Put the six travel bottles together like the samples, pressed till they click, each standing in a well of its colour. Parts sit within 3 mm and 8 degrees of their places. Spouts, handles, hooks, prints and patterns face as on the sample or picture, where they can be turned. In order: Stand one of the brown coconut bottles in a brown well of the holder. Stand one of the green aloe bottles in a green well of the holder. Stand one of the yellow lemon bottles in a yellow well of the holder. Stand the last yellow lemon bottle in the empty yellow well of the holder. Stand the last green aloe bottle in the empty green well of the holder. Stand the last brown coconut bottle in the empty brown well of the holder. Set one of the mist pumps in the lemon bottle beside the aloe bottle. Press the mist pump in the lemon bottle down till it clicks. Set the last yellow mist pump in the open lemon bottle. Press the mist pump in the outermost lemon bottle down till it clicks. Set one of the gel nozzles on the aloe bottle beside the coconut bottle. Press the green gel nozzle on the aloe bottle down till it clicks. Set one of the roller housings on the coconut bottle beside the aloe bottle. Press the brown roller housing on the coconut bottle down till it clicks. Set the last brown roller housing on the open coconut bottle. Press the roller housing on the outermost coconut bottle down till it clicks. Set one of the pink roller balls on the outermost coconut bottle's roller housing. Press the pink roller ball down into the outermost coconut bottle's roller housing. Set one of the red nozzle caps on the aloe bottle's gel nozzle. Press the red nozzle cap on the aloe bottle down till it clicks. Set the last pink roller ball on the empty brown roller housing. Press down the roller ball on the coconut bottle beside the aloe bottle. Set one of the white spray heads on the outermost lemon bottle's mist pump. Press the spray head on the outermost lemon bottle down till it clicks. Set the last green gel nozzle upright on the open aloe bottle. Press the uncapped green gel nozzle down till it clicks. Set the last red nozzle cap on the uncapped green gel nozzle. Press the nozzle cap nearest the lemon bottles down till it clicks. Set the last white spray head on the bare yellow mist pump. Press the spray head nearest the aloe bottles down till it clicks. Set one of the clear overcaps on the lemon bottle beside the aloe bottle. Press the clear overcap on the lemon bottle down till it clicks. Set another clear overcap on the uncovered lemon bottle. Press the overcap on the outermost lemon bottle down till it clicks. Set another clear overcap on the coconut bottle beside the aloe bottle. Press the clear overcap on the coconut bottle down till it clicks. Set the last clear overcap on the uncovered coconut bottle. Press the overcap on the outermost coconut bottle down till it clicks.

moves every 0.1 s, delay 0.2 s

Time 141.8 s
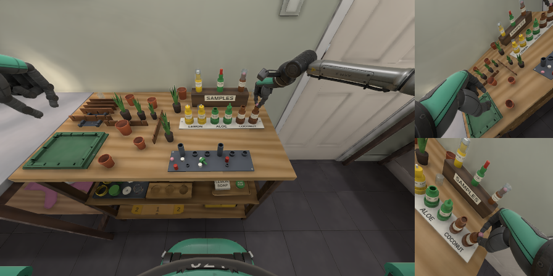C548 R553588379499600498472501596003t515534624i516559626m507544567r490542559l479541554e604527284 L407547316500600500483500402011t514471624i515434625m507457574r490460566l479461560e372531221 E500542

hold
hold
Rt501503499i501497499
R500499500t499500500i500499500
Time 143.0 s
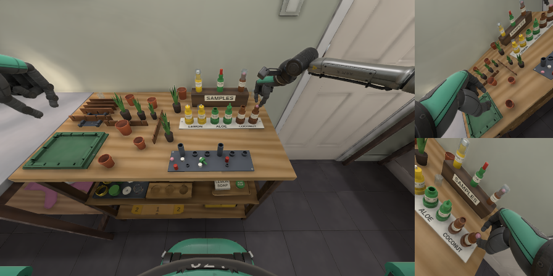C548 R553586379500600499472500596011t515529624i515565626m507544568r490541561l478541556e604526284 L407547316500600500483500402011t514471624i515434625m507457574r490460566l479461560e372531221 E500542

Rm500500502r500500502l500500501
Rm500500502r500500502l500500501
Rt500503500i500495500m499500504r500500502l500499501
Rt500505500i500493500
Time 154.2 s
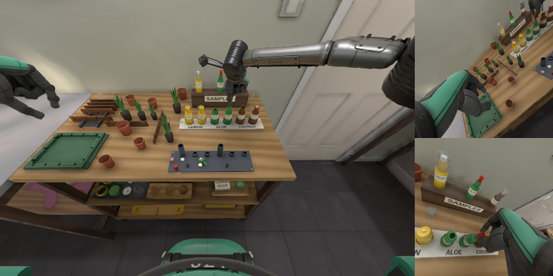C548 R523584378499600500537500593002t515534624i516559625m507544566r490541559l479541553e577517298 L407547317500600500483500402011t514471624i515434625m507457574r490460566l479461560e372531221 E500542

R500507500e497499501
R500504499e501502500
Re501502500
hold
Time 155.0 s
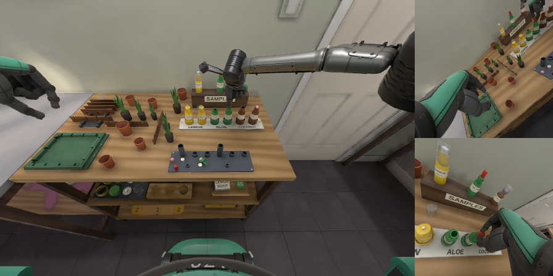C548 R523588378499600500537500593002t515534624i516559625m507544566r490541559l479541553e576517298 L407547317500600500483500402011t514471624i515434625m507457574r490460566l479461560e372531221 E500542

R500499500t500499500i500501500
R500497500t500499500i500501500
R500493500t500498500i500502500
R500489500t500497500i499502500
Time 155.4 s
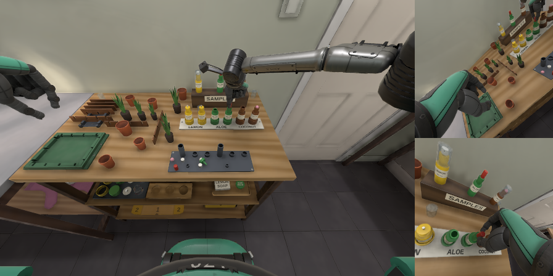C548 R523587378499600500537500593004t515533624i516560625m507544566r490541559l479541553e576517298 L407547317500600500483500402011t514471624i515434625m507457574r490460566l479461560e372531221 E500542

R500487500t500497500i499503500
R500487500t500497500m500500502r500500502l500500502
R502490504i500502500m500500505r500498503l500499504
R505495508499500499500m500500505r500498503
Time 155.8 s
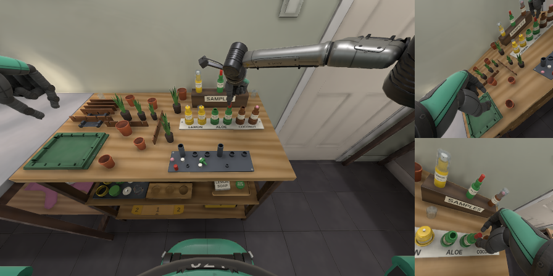C548 R522582378499600500537500593009t515530625i515563625m507544567r490541559l479541554e576515298 L407547317500600500483500402011t514471624i515434625m507457574r490460566l479461560e372531221 E500542

R506499510m500500505r500499503l501499503
R505503509m500500502l500500502
R503505506m499500502r500500502
R501507502l500500501
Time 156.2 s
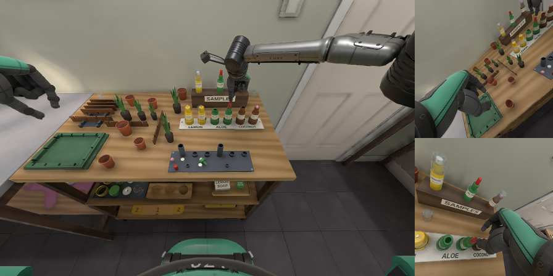C548 R525582382500600499537501593010t515529624i515564625m507544573r491539563l479539558e575516298 L407547317500600500483500402011t514471624i515434625m507457574r490460566l479461560e372531221 E500542

R500508500r500500502
R500509500m500500501
R500513500r499501501
R500517500
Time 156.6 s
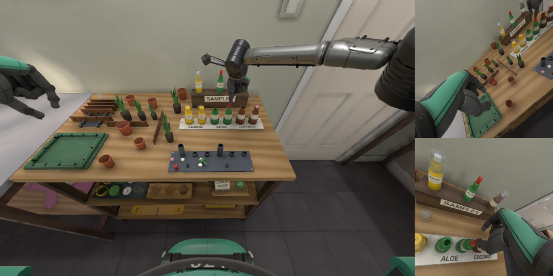C548 R525584383499600500537501593010t514529624i515564625m506543574r491539566l479539559e575517299 L407547317500600501483501402011t514471624i515434625m507457574r490460566l479461560e372531222 E500542

R501520500499500499500r500501500
R502523501t502498501
Rt503496501
Rt503496502
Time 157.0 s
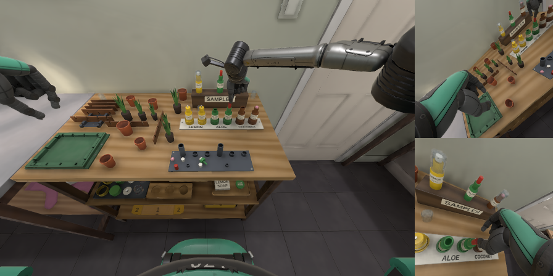C548 R524584384499600500536501593008t513531623i515565625m506543574r490540566l479539559e575518301 L407547317500600501483501402011t514471624i515434625m507457574r490460566l479461560e372531223 E500542

R502516502t504495502
R502509501t504495503
R502502501t504494503
R501497501
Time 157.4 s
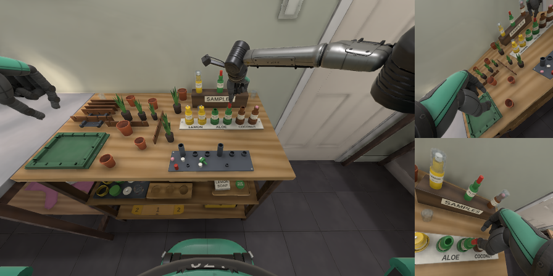C548 R525584383499600499536502593009t514530624i515565625m506543574r490540566l479539559e575518300 L407547317500600501483501402011t514471624i515434625m507457574r490460566l479461560e372531222 E500542

R500496500
hold
Rt498502499
Rt498503499
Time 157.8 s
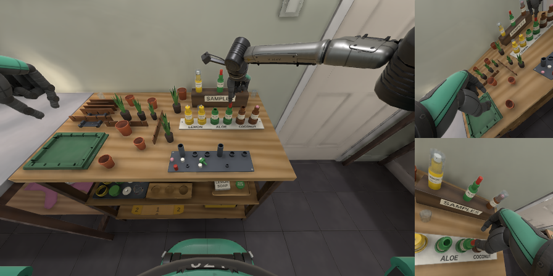C548 R525582383500600499536501593014t518525626i515565625m506543574r490540566l479539559e575517299 L407547317500600501483501402011t514471624i515434625m507457574r490460566l479461560e372531221 E500542

Rt498503499
hold
hold
hold
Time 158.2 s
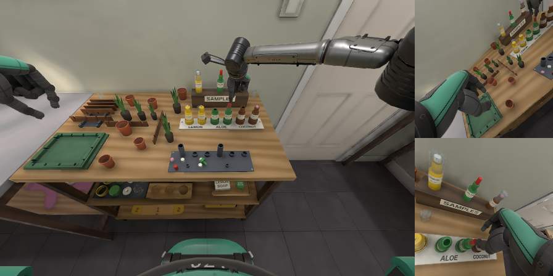C548 R525583383500600499536501593011t515528625i515565625m506543574r490540566l479539559e575517299 L407547317500600500483500402011t514471624i515434625m507457574r490460566l479461560e372531221 E500542

hold
hold
hold
hold
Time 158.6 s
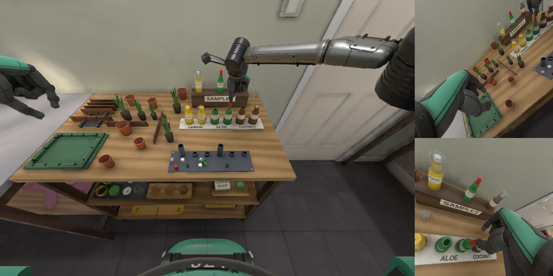C548 R525583383500600499536501593011t515528625i515565625m506543574r490540566l479539559e575517299 L407547317500600501483500402011t514471624i515434625m507457574r490460566l479461560e372531221 E500542

hold
R507492492500497500500 L512507501t501503500i500497500
R516483483500494500500 L525515503500499500500
R526478475500493500500 L536524504
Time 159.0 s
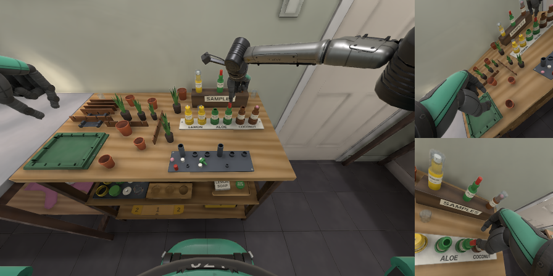C548 R527580380500600499534501594011t515528625i515565625m506543574r490540566l479539559e577516298 L410550317500600500483501401013t515473624i515432625m507457574r490460566l479461560e372531221 E500542

R532478469500492500500 L541531505500499501500t500501500
R535479465499492500500 L542536505500499500500
R535480464499492500500 L542537505500499500500
R534480464499492500500 L541537504500499500500
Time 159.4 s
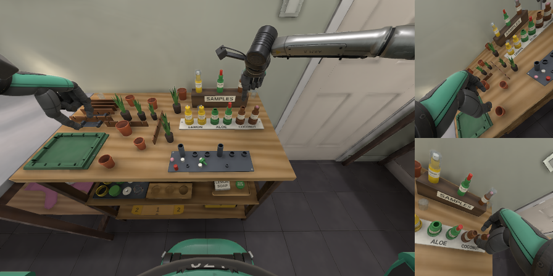C548 R538572369500600500524500597010t515528625i515565625m506543574r490540566l479539559e595511287 L425561319499600500484500401016t515474624i515431625m507457574r490460566l479461560e371531229 E500542

R535480465499493500500e540501459 L540537504
R536481465499493500500e536503457 L539538505500499500500
R536482464499492500500 L540539505
R536482464499492500500 L539538505501499500500
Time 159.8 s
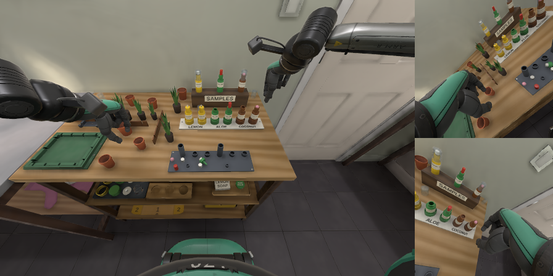C548 R553563354500600500514500599010t515528625i515565625m506543574r490540566l479539559e612511270 L442577321499600500486499401016t515474624i515431625m507457574r490460566l479461560e372533243 E500542

R536483463499492500500 L538539504e515513541
R536483463499492500500 L535537504500499500500
R536483464499493500500 L531533504500499500500
R536484464499493500500 L523528502
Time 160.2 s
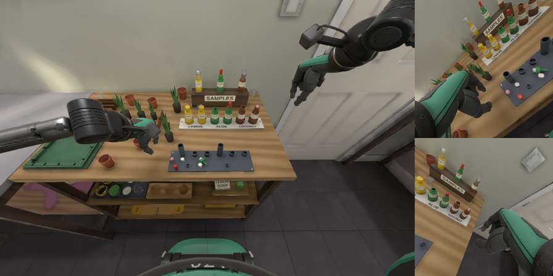C548 R568556339500600500502500600010t515529625i515565625m506543574r490540566l479539559e624520250 L458593324499600500487500401016t515474624i515431625m507457574r490460566l479461560e378539261 E500542

R536485464499492500500 L514521501501499500500
R534486465499492499500 L506511501
R531488469499492499500 L502503500
R524494476499492500500
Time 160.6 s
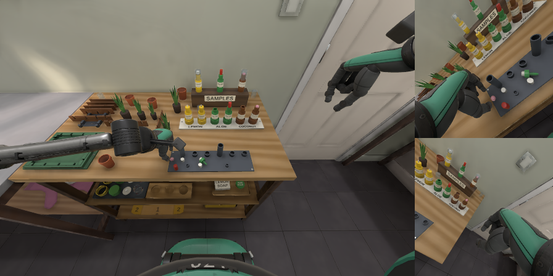C548 R583549324500600500491500600010t515529625i515565625m506543574r490540566l479539559e628533233 L465602324499600500488500401016t515474624i515431625m507457574r490460566l479461560e383545268 E500542

R517498483499493500500
R509500491499496500500
hold
hold
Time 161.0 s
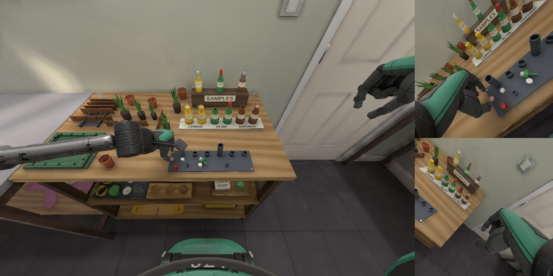C548 R591548317500600500482500598010t515529625i515565625m506543574r490540566l479539559e628540226 L465602324499600500488500401016t515474624i515431625m507457574r490460566l479461560e383545268 E500542

hold
L500505500
L500511500500500499500
L499514500
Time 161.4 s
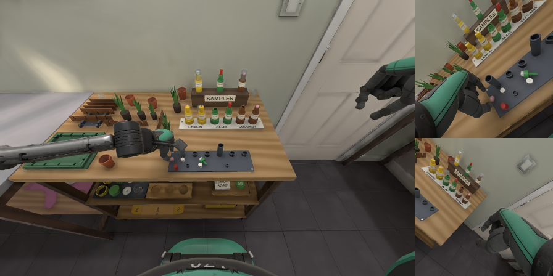C548 R591548317500600500482501598010t515529625i515565625m506543574r490540566l479539559e628540226 L465603325499600500488500401016t515474624i515431625m507457574r490460566l479461560e383545268 E500542

L499513500
L500511500
L500508500
L500504500
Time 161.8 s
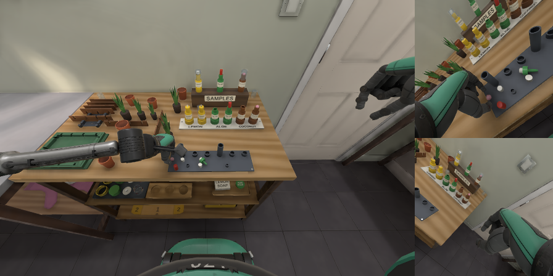C548 R591548317500600499482501598010t515529625i515565625m506543574r490540566l479539559e628540226 L465609325500600500488500401016t515474624i515431625m507457574r490460566l479461560e384547268 E500542

hold
hold
Lt500497500i500501500
Lt500492500i501507500
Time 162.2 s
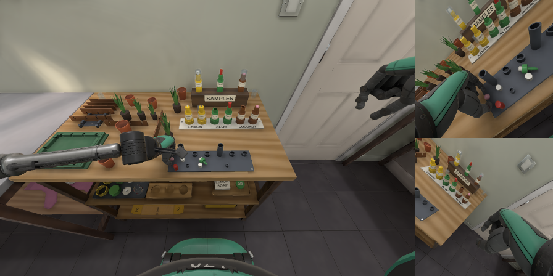C548 R591548317500600499482501598010t515529625i515565625m506543574r490540566l479539559e628540226 L465610325500600500488500401016t515474624i515431625m507457574r490460566l479461560e384548268 E500542

Lt500489500i501510500
Lt500499500i500501500
Lt500495499i500504499m500500498r500500498l500500498
Lt500494498i500505498m500500497r500500497
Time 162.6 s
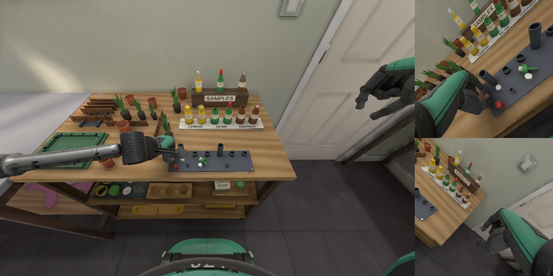C548 R591548317500600499482501598010t515529625i515565625m506543574r490540566l479539559e628540226 L465610325500600500488500401004t515466625i516438626m507457574r490460566l479461560e384548268 E500542

Lm500500497l501500497
Lm500500497r500500497
L500498500i501504499m500500497r500500497l500500498
L500487500t501496499m500500497l500500498
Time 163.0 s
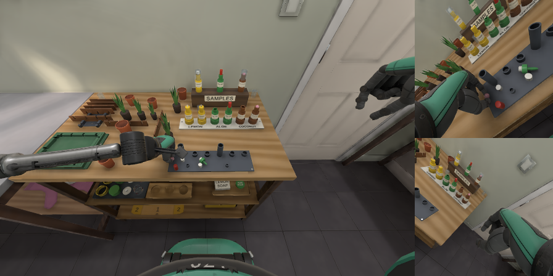C548 R591548317500600499482501598010t515529625i515565625m506543574r490540566l479539559e628540226 L465610325500600500488500401002t515465624i515439625m507456571r491460563l479461557e384548268 E500542

L500473501i501505499m500500497r499499498l500499498
L505461504500501500500e501484506
L512456509500502500500
L522460517500503500500
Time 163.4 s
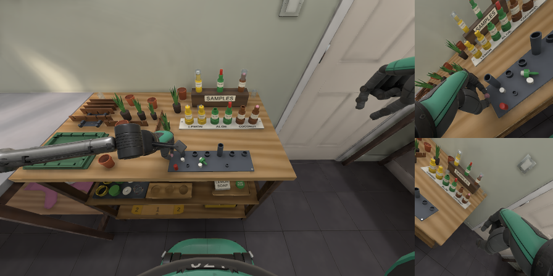C548 R591548317500600499482501598010t515529625i515565625m506543574r490540566l479539559e628540226 L467598326500600501487501401002t515465624i516439625m507456567r490459560l479460554e383544269 E500542

L531469524499504500500
L537477528499504500500
L540482530500503500500
L541487530501503500500e536495532
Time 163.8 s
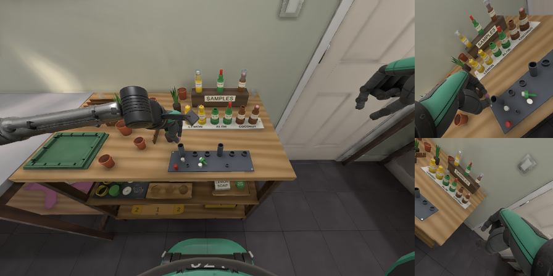C548 R591548317500600499482501598010t515529625i515565625m506543574r490540566l479539559e628540226 L478586335500600500483500402002t515465624i516439625m507456567r490459560l479460554e393540281 E500542

L541490530501504500500e539494529
L541493530501504500500e540496525
Re500503502 L541495531501503500500e542498522
L541497531501503499500e543499519
